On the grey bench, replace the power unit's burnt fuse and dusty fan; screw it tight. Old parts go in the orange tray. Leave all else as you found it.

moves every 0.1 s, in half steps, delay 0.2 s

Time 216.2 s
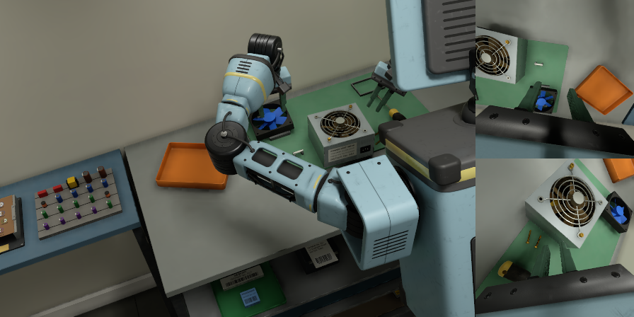C546 R565784567448584484417454530020e661733539 L491759540500600500403500475052e467718468

R465488507572420522500
R467496507572422520500
R467494507576424519500
R469496506579426515500e498508500
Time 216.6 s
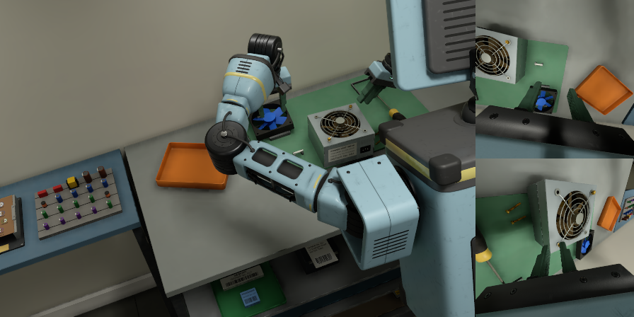C546 R556779569438578495437447444020e660735539 L491759540500600500403500475052e468718468

R469496504579428513500e496504499
R475496505567442510500
R482496501550458505500
R490500501528476502500
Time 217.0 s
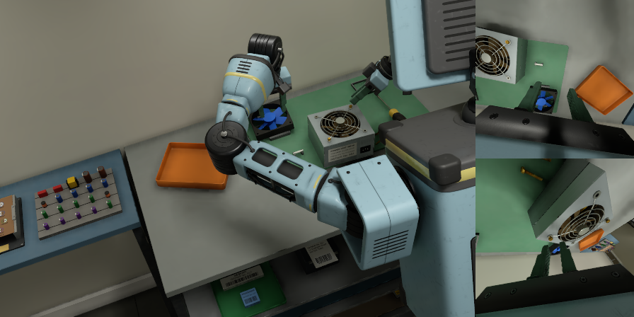C546 R550778570431572505481488403020e659736539 L491759540500600500403500475052e468718468

hold
hold
hold
hold
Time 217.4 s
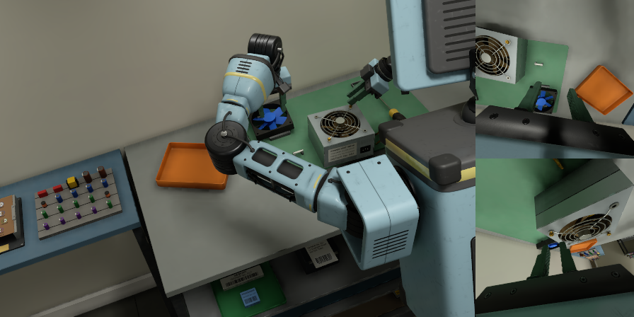C546 R549778570430571506491500400020e659737538 L491759540500600500403500475052e468718468

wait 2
R500514502
R498528502
R498530500
R500518500
R500510500
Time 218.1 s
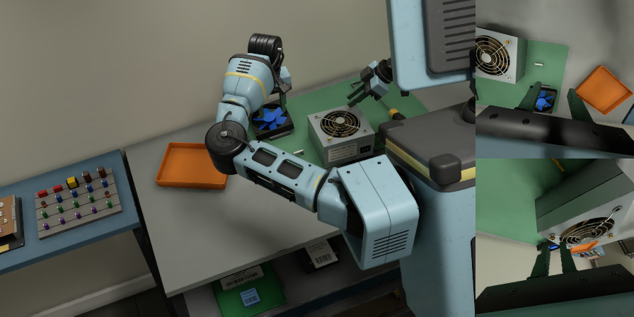C546 R549781570430571506491500400020e658739538 L491759540500600500403500475052e468718468

hold
hold
R500500502500500500488
hold
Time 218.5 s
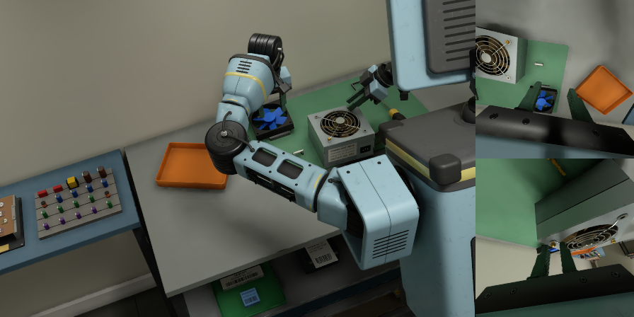C546 R548783570430571506491500400020e658740538 L491759540500600500403500475052e468718468

hold
R500500500500500500497
hold
hold
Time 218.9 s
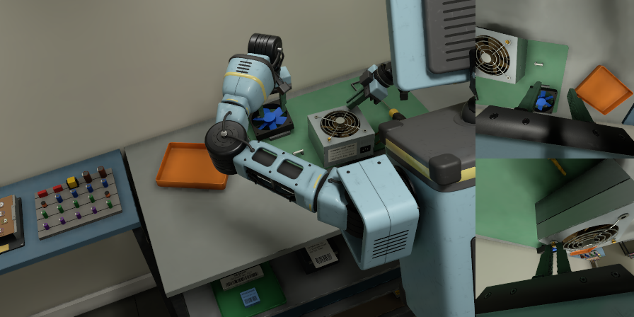C546 R548783570430571506491500400009e658740538 L491759540500600500403500475052e468718468

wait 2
R500500498500486500500
R500498498500472500500
R500498498500468500500
R499496496500470502500
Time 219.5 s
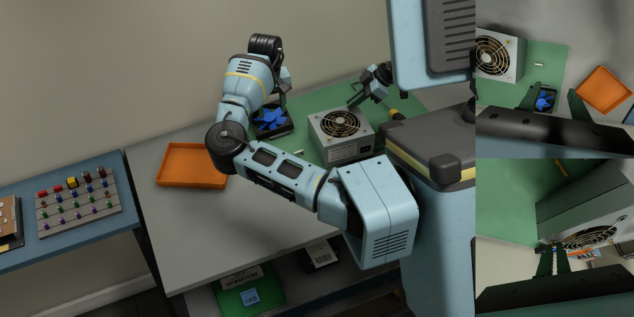C546 R549783570430571499501500400008e657741538 L491759540500600500403500475052e468718468

R500494498500482502500
R500490498
R500490500
hold
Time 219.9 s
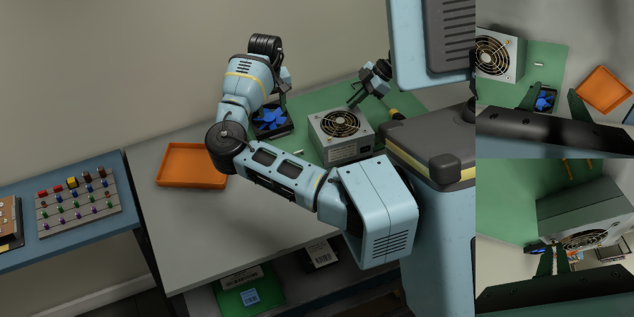C546 R549782570430570489515500401008e654742537 L491759540500600500403500475052e468718468

hold
hold
R500474500500516498500e515472508
R502450502496536497500
R508448503482550497500
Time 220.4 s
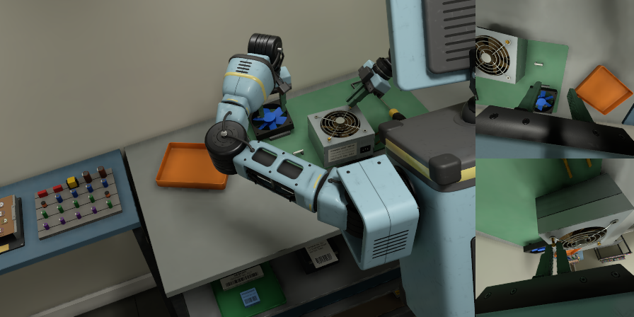C546 R549781570430571491514500401008e655740538 L491759540500600500403500475052e468718468

R514464504464558495500
R521482507443568492500
R527498506424574491500e506482503
R532506505419578490500e506484503
